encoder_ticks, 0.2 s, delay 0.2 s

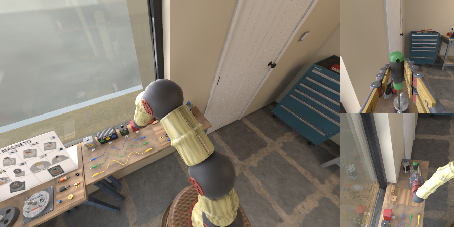R joints -24 28 23 100 -85 81 -29, 641 -26 306, 40 -90 -17, -91 -41 1, 32. Torso joints 284. Camera 55 176 951, 63 -16 -76, -24 -97 0
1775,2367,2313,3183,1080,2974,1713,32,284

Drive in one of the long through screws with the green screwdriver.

1769,2375,2316,3180,1079,2982,1722,18,284
